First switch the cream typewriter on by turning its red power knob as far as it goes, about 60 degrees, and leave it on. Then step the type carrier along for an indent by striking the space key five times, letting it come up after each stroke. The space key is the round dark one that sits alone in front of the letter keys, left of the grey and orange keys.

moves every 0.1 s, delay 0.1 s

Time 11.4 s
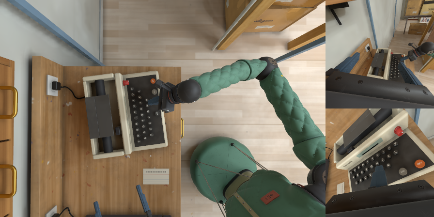C589 R486733258431571486509527596000e625759302 L467653192462541583591532526110e440715069

R514507481516504497500
R509508488513503497500
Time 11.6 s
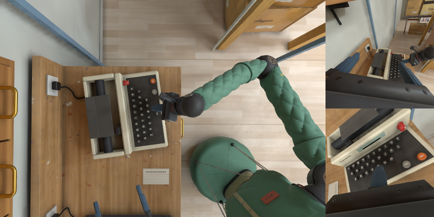C589 R489734252432574498513514598000e624756302 L467653192462541583591532526110e440715069

R505509493508502498500
R504508496505501499500
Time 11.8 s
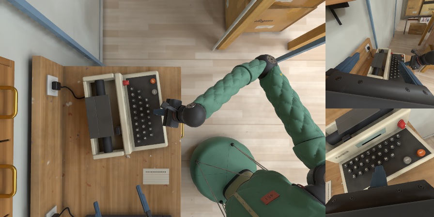C589 R491736249434575507516504599000e622754303 L467653192462541583591532526110e440715069

R503504499
hold
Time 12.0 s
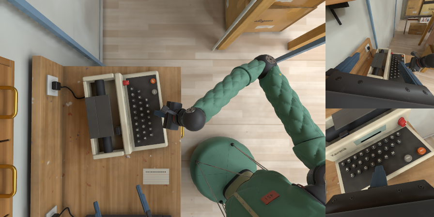C589 R492738248435575511517500599000e622755303 L467653192462541583591532526110e440715069

R501499500
hold
hold
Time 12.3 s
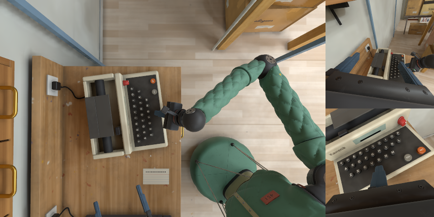C589 R492739248435575511517500599000e622755303 L467653192462541583591532526110e440715069

hold
R500509500
R500518500
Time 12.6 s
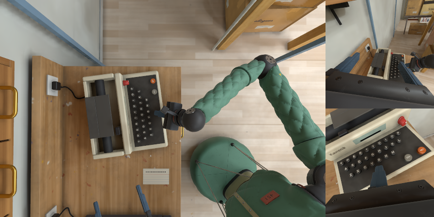C589 R492739248435575511517500599000e622755302 L467653192462541583591532526110e440715069

R500516500
R501505500
